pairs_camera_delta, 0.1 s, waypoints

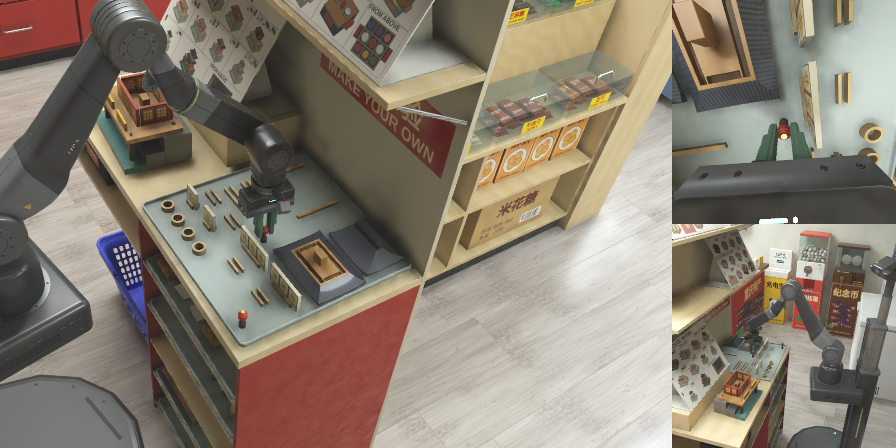R -157 12 1599, -12 71 70, -86 28 -43, 17. Base. Camera 1179, 12 -71 -69

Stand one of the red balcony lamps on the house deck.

position x=+1 y=-14 z=-11 rotation rx=+0.0 ry=-0.4 rz=+0.0 grip=-17 | base forward=+0 left=+0 turn_left=+0.0
